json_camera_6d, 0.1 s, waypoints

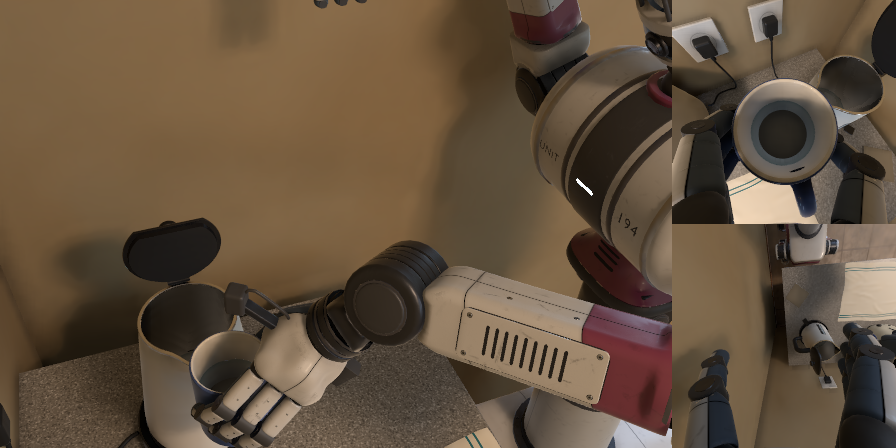R -20 -298 781, -2 76 64, 34 61 -71, 126, tips 0 -75 145, 23 74 147, 0 74 147, -23 74 147. L -103 167 690, -66 48 57, 19 -63 75, 70, tips 0 44 145, 23 -39 147, 0 -44 147, -23 -41 146. Camera 828, 2 -76 -64
{"right": {"position": [-0.020, -0.298, 0.781], "rotation": [0.939, -0.209, 0.273, 0.343, 0.610, -0.714], "gripper": 0.126, "thumb": [0.000, -0.075, 0.145], "index": [0.023, 0.074, 0.147], "middle": [0.000, 0.074, 0.147], "ring": [-0.023, 0.074, 0.147]}, "left": {"position": [-0.103, 0.167, 0.690], "rotation": [-0.723, -0.609, -0.328, 0.193, -0.633, 0.750], "gripper": 0.070, "thumb": [0.000, 0.044, 0.145], "index": [0.023, -0.039, 0.147], "middle": [0.000, -0.044, 0.147], "ring": [-0.023, -0.041, 0.146]}}

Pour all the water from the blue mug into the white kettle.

{"right": {"position": [-0.020, -0.298, 0.781], "rotation": [0.939, -0.209, 0.272, 0.343, 0.609, -0.715], "gripper": 0.126, "thumb": [0.000, -0.075, 0.145], "index": [0.023, 0.074, 0.147], "middle": [0.000, 0.074, 0.147], "ring": [-0.023, 0.074, 0.147]}, "left": {"position": [-0.158, 0.147, 0.683], "rotation": [-0.707, -0.640, -0.302, 0.246, -0.622, 0.743], "gripper": 0.055, "thumb": [0.000, 0.006, 0.135], "index": [0.023, -0.018, 0.143], "middle": [0.000, -0.023, 0.144], "ring": [-0.023, -0.019, 0.143]}}
